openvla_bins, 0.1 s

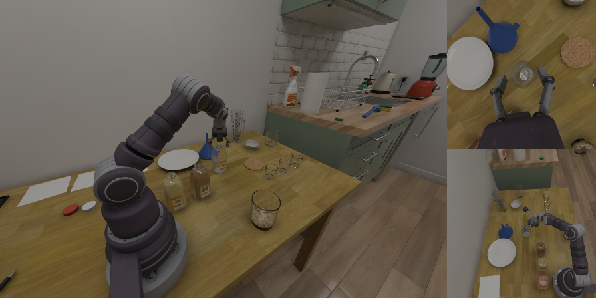R -18 -19 630, -4 49 87, 100 -3 6, 60. Camera 1155, 0 -88 -47

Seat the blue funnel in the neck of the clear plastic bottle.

127 122 125 131 128 128 254
